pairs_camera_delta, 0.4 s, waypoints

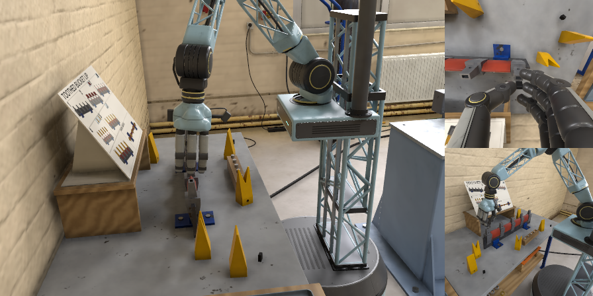R -87 45 1077, -6 95 31, 10 32 -94, 10, tips 0 -17 175, 30 9 177, 0 17 179, -30 7 178. Camera 660, -4 -93 -37

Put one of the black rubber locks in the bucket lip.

position x=+0 y=+11 z=+4 rotation rx=-1.2 ry=-0.2 rz=-0.8 grip=-10 thumb thumb_x=+0 thumb_y=+3 thumb_z=-1 index index_x=+0 index_y=+0 index_z=+0 middle middle_x=+0 middle_y=-5 middle_z=-2 ring ring_x=+0 ring_y=+0 ring_z=+0
